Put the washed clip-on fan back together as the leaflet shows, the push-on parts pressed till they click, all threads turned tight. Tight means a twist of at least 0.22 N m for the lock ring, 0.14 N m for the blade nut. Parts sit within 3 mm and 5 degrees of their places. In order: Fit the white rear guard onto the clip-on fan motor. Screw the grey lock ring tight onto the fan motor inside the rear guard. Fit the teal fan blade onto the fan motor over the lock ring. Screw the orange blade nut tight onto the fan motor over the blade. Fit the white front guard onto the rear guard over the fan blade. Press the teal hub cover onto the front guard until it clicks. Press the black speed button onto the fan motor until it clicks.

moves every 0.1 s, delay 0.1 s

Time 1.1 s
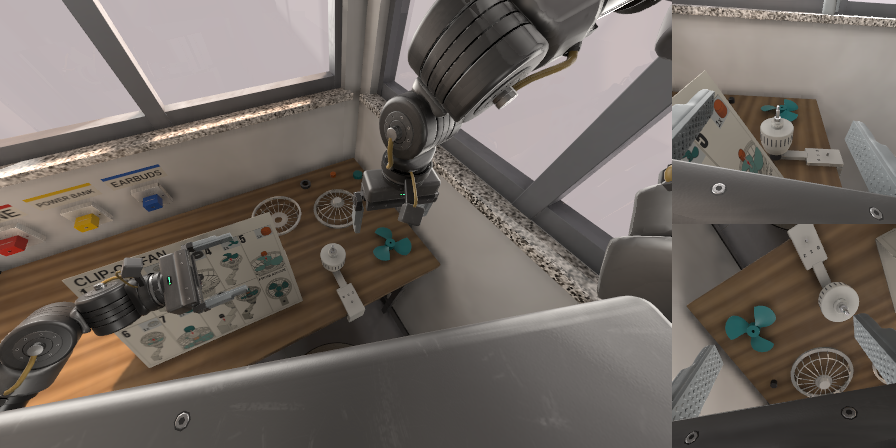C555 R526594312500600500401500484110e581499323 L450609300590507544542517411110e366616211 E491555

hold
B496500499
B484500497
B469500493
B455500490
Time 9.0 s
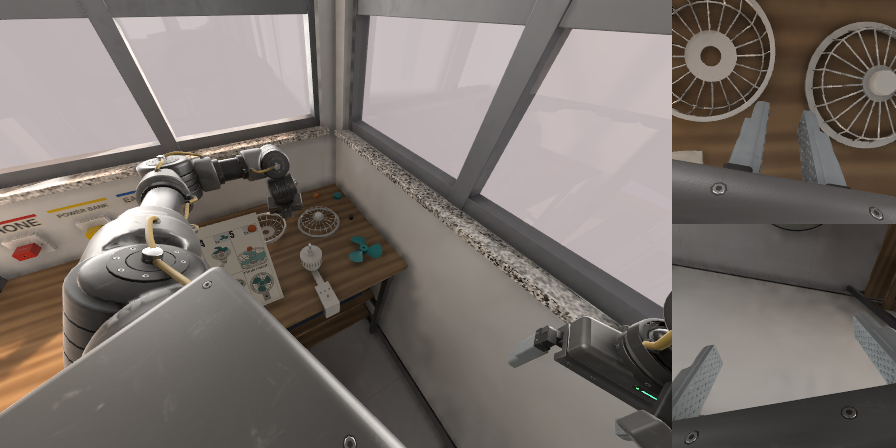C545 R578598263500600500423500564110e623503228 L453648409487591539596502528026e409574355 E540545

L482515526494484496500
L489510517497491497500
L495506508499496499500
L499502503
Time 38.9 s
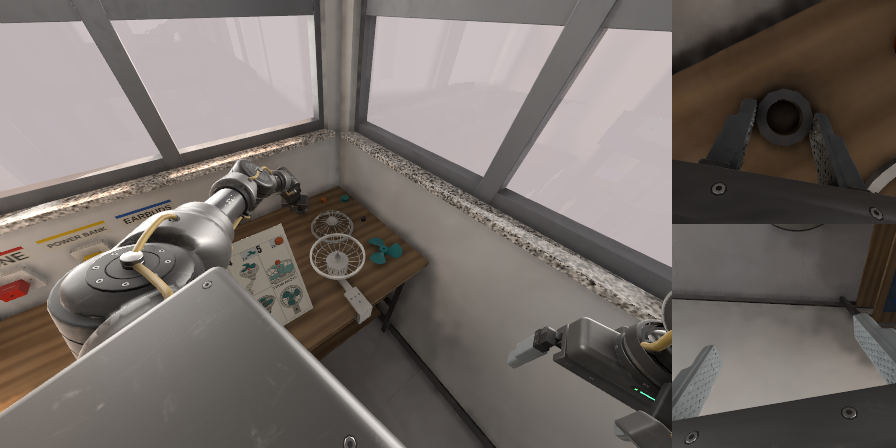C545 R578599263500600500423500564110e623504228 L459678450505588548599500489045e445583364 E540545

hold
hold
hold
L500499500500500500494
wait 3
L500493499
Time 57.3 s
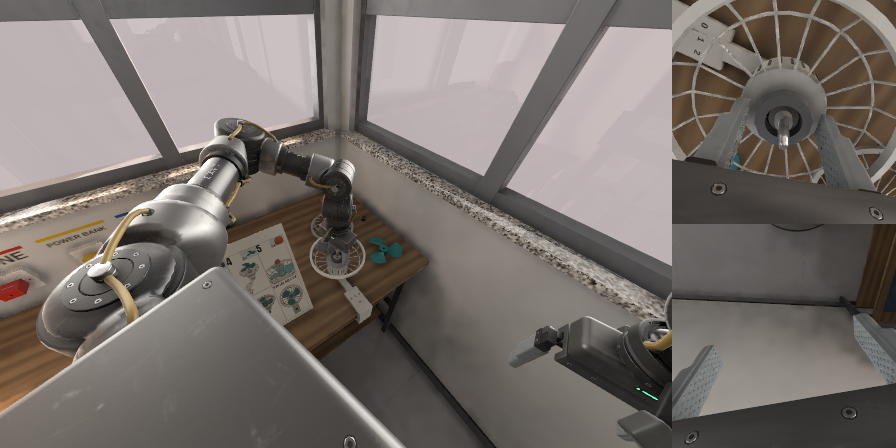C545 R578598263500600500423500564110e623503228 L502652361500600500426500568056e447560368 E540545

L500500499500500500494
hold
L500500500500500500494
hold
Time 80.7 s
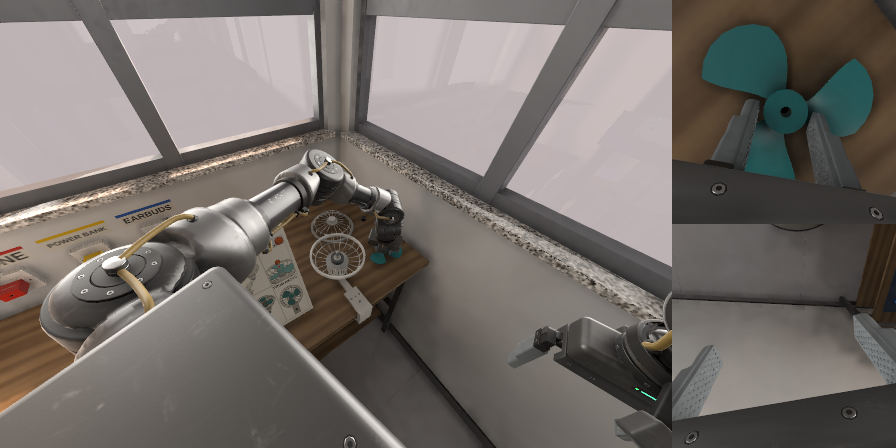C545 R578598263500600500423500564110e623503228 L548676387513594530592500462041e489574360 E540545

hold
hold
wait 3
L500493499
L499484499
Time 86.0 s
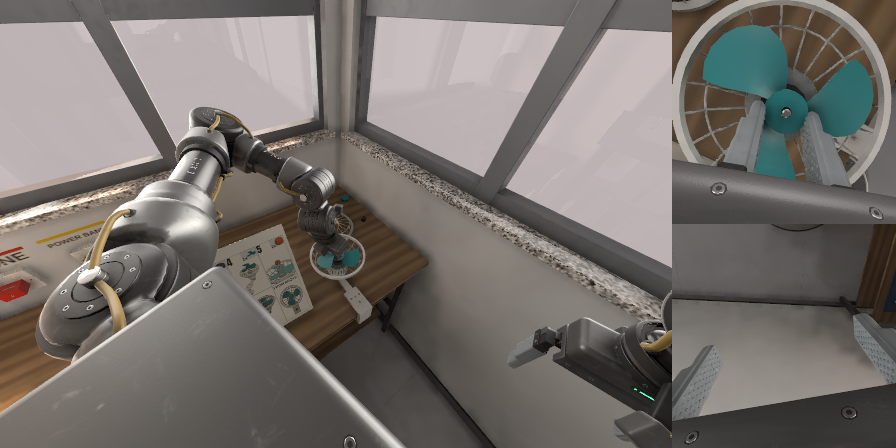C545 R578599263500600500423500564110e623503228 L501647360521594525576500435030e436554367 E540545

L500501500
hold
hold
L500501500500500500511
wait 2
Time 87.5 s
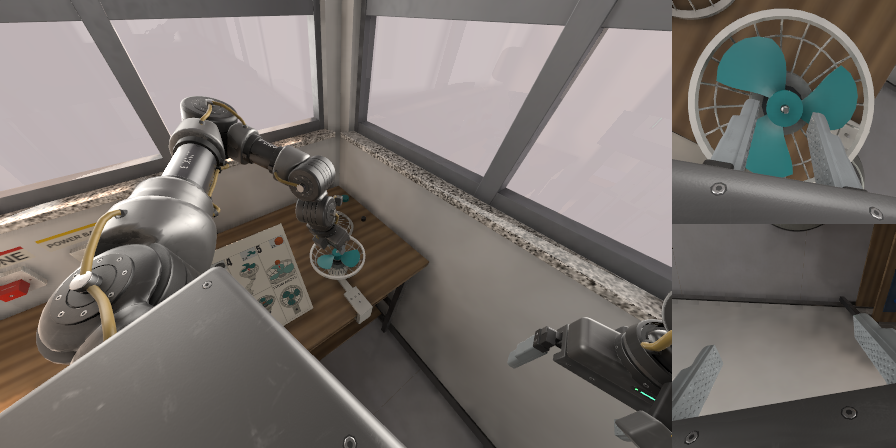C545 R578598263500600500423500564110e623503228 L501637361522594526577499437041e436549367 E540545

L483490534501491499500
L478500545502488499497
L475509550503485499500
L475514550503483499500
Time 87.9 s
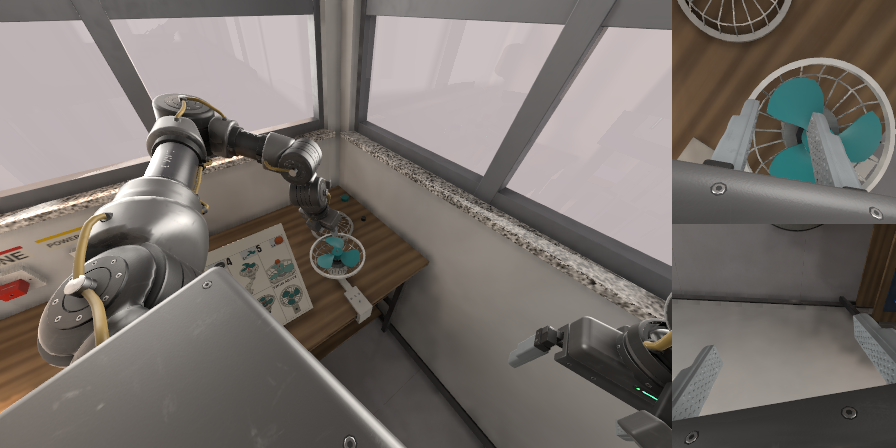C545 R578598263500600500423500564110e623503228 L494634376519593530586499448039e426547364 E540545

L475518550503482499500e489509497
L476519549504482499500
L475521549504482499500
L475522548504482499500
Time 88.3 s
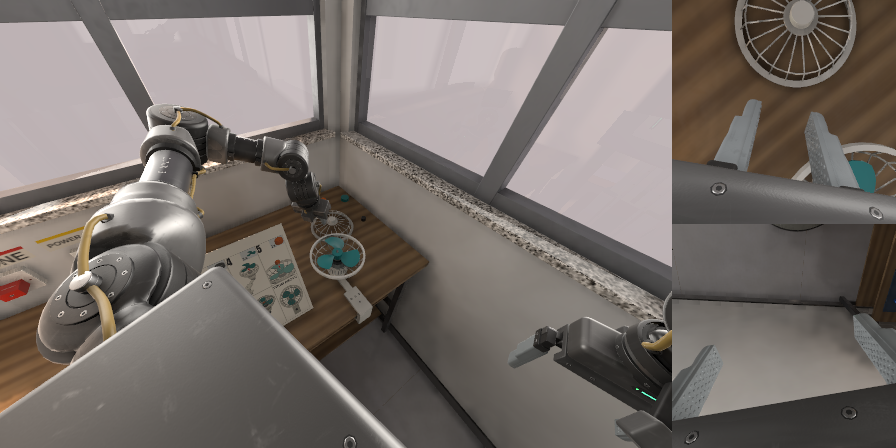C545 R578598263500600500423500564110e623503228 L484642396512592538596500471038e421551363 E540545

L475523548504482499500
L476522547505483500500
L477523546504483500500e514511506
L477523546504484500500e520511506
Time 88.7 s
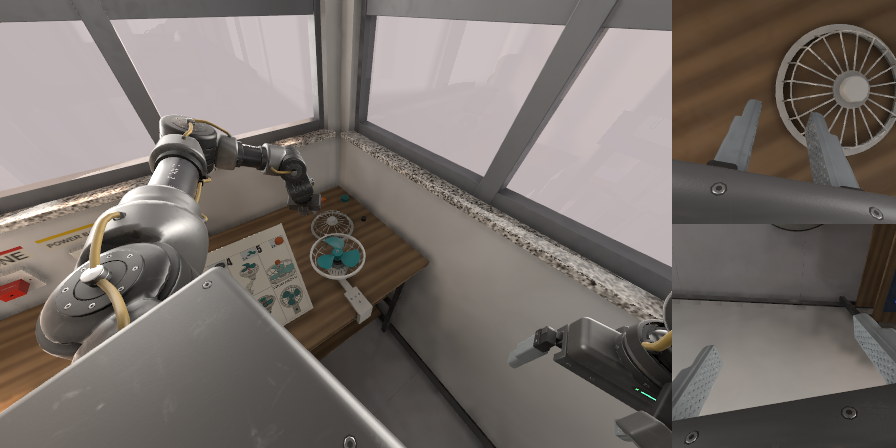C545 R578598263500600500423500564110e623503228 L474651415502590544600500495038e422557363 E540545

L479522542503487500500e519514505
L482519536503490500500e518515504
L488514525502494500500
L493508516502496500500
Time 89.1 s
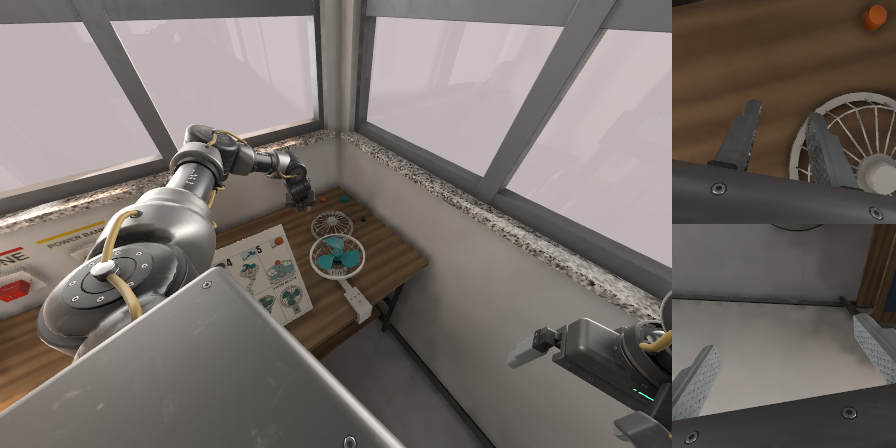C545 R578599263500600500423500564110e623504228 L465660432494588547599500513038e430563365 E540545

L498504507
hold
hold
hold
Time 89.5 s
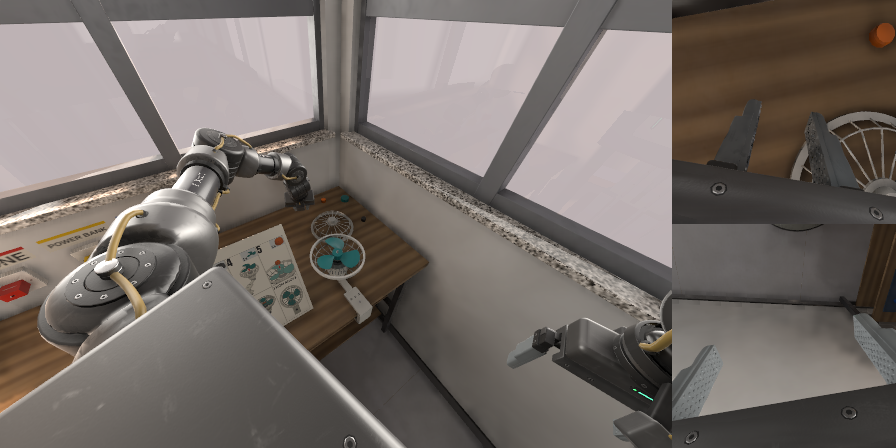C545 R578599263500600500423500564110e623504228 L464662435493588548599500515038e432565366 E540545

hold
B504500500
B516500500
B532500500
B546500500
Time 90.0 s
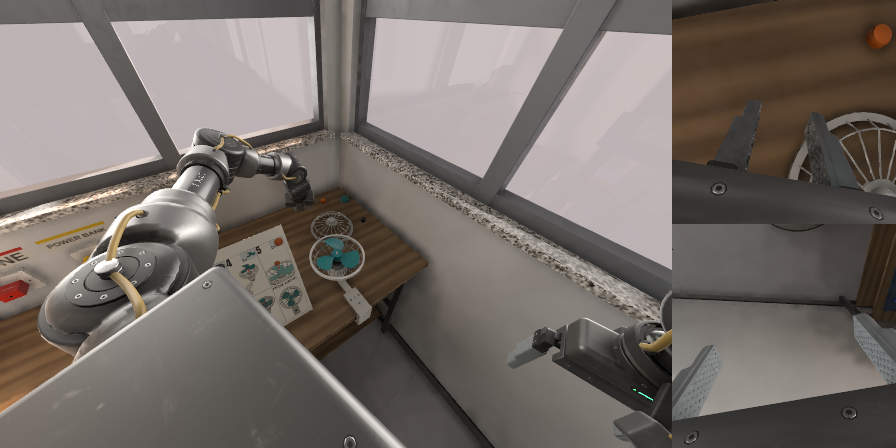C545 R579599263500600500423500564110e624504229 L464661435493587548599499515038e434565367 E540545

L504504504499500501500 B552500499
B553500499
B546500499
B533500500
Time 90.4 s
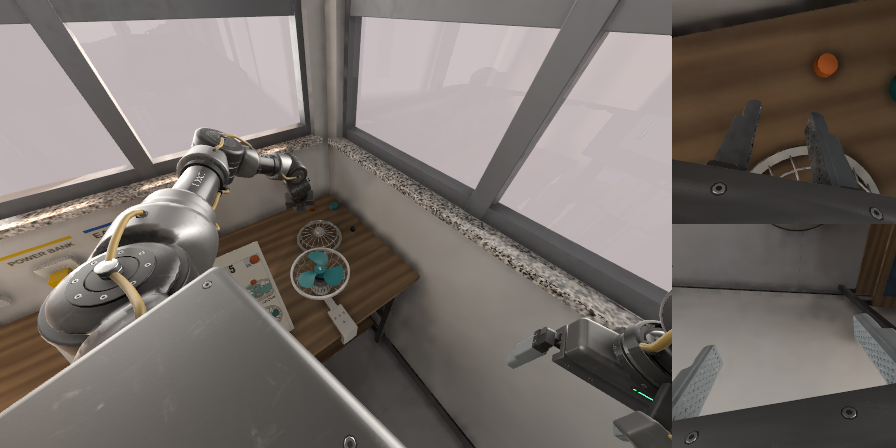C545 R578599262500600500423500564110e622503227 L464662434493588547599500515038e432564365 E540545

B516500500
B504500494
B499500484
B499500478
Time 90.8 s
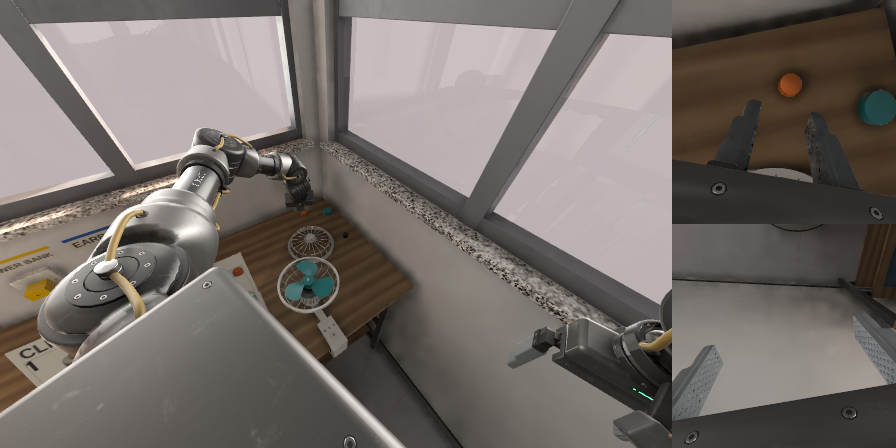C545 R578599262500600500423500564110e623504227 L464662434493588547599500515038e432565365 E540545

B499500483
hold
hold
hold
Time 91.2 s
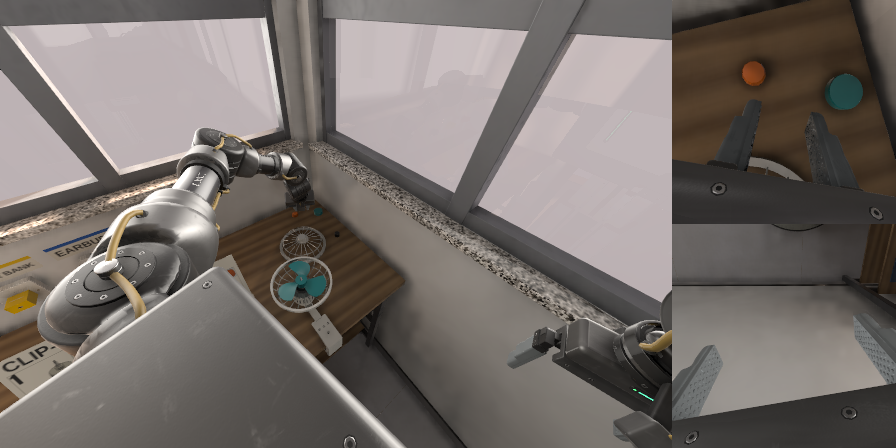C545 R578599263500600500423500564110e622504228 L464661434493588548599500515038e432565366 E540545

hold
hold
hold
hold
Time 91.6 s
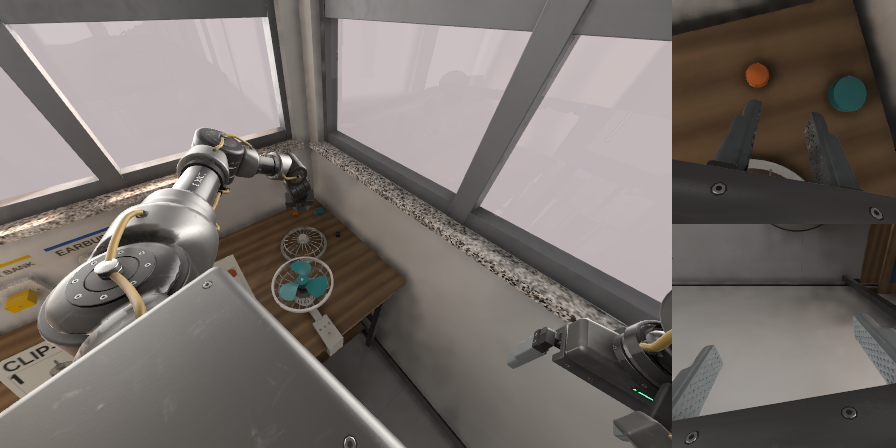C545 R579599263500600500423500564110e624504228 L464662434493588548599500515038e433565366 E540545

hold
hold
hold
L496499499
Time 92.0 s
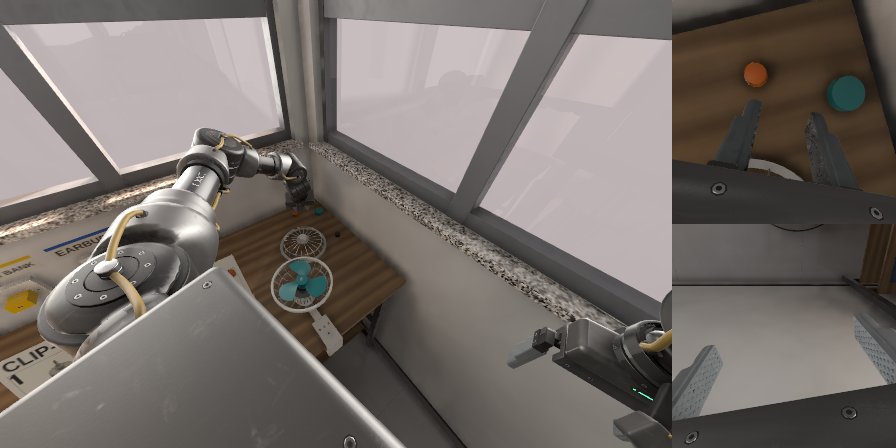C545 R578599263500600500423500564110e623504228 L464662434493588548599500515038e433565366 E540545

L492499499500499500500
L485500499500497500500
L480500499500496500500
L482500499500497500500
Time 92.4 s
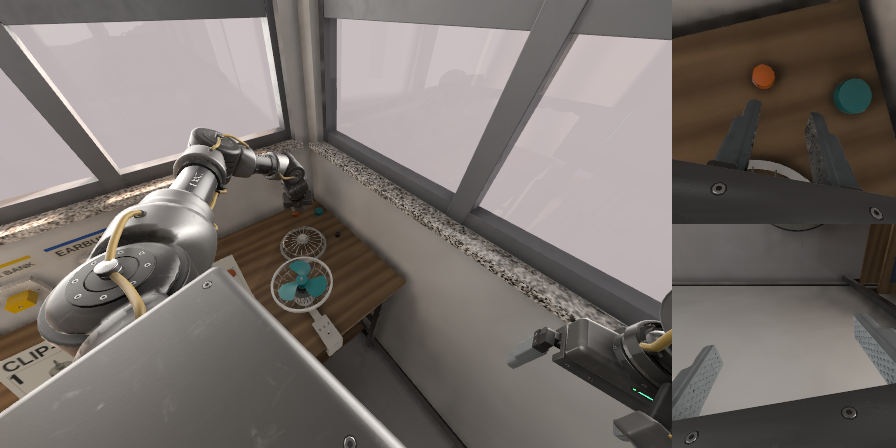C545 R578599263500600500423500564110e623504228 L461661434492588547599500517038e430564365 E540545

L488499499
hold
hold
hold
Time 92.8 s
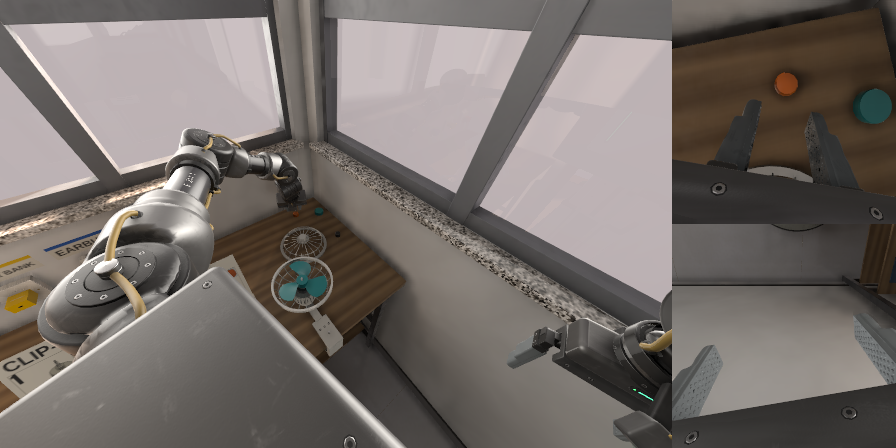C545 R578599263500600500423500564110e624504228 L455661434491588547598500519038e427564364 E540545

L500500500
hold
L500502501500498500500
L501506504500496500500
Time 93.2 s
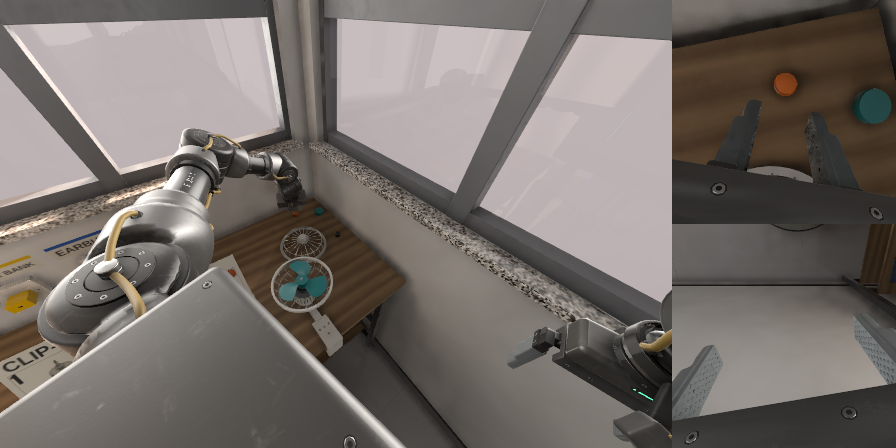C545 R578599263500600500423500564110e623504228 L455661434491588547598500519038e427564364 E540545

L502512508500493500500
L501517511500489500500
L500520512500486500500
L499521512500486500500
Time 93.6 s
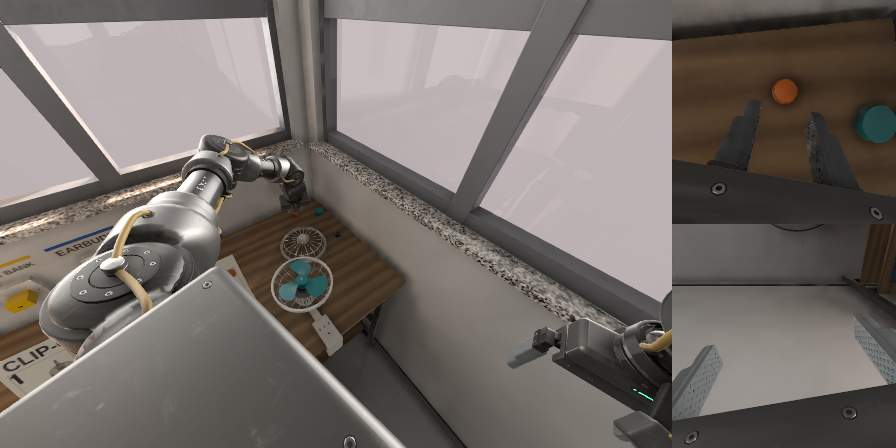C545 R578599263500600500423500564110e623504228 L456667437485588546595500531038e434568366 E540545

L498520511500489500500
L496518509
L496515507
L496512506
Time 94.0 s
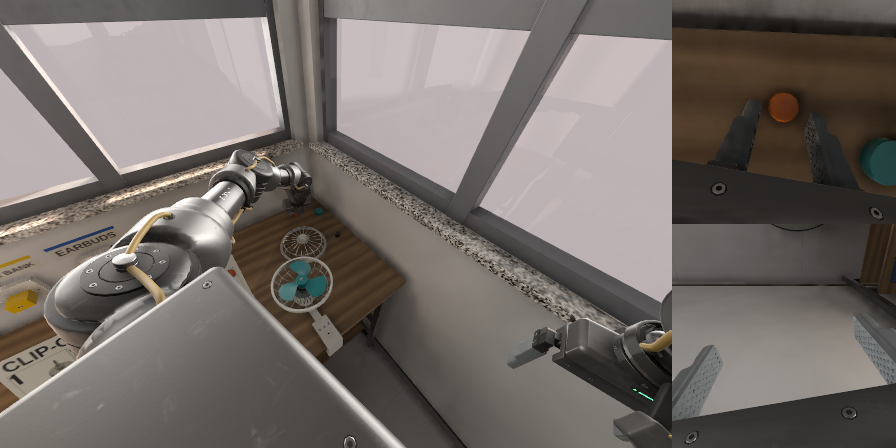C545 R578599263500600500423500564110e623504228 L454675442480588543590500543038e446578366 E540545

L498508505
L499504502
hold
hold
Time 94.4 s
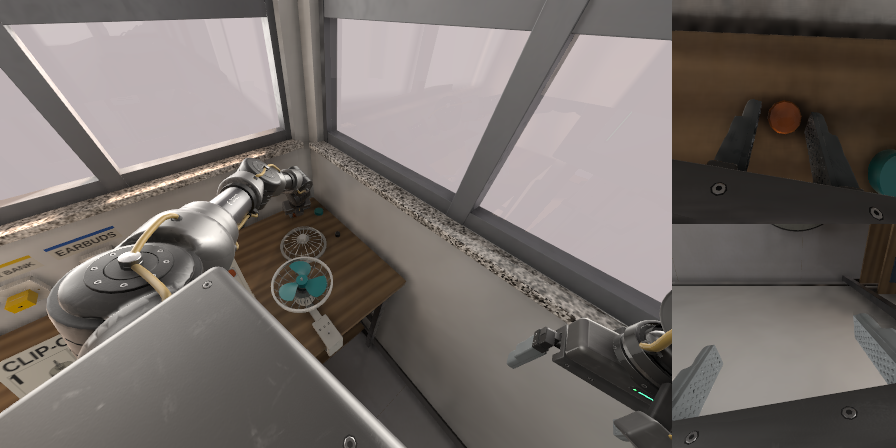C545 R578599263500600500423500564110e623504228 L454678443480588543590500543038e450582365 E540545

L500500500500499500500
hold
hold
L501500500500500500462
hold
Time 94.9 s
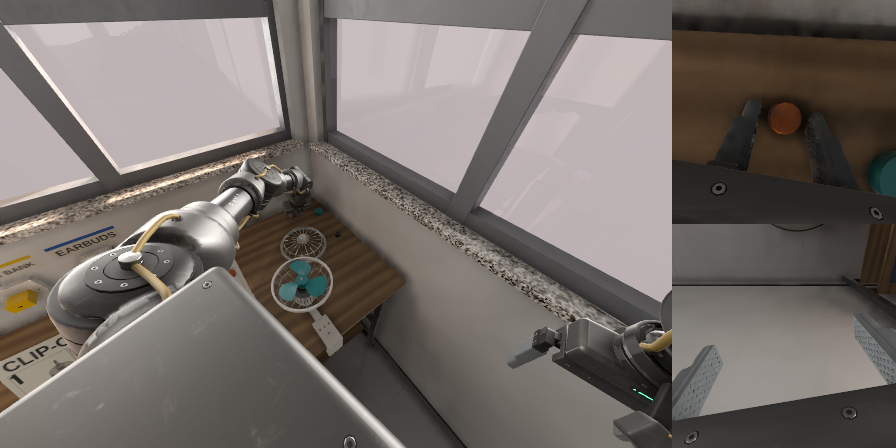C545 R578599263500600500423500564110e623504228 L454678443479588543590500543038e451583365 E540545

L500499499
hold
hold
hold
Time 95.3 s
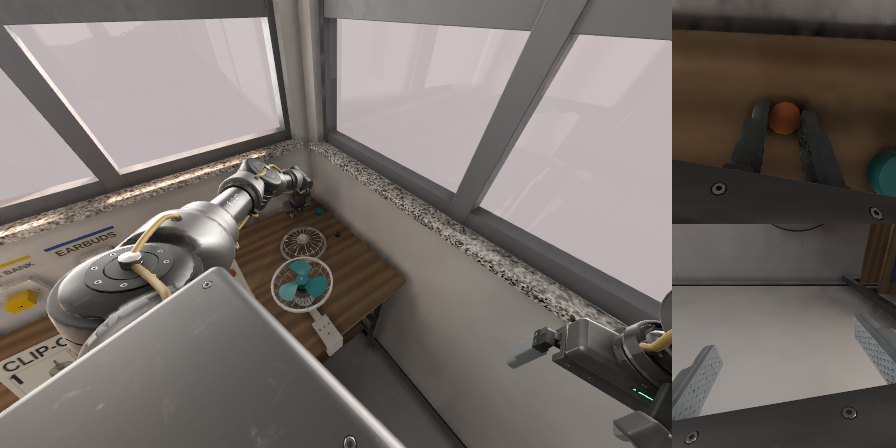C545 R578599263500600500423500564110e623504228 L454678443479588543590500543025e451582365 E540545

hold
L500500500
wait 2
L500493500500501500500
L501484498
L506473491500505500500
L512466482500509500500
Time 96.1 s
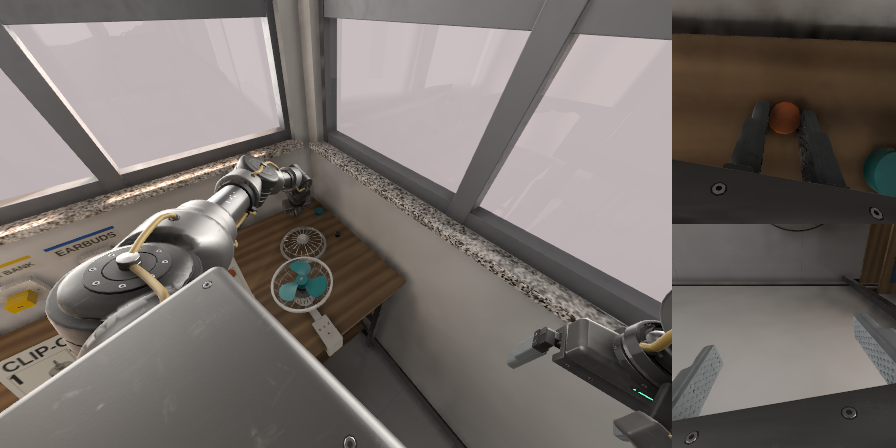C545 R578599263500600500423500564110e623504228 L454675443480588543590500543025e448579365 E540545

L519465470500513500500
L525468461500516500500e464465498
L529473456499518500500e469472496
L531477454499519500500
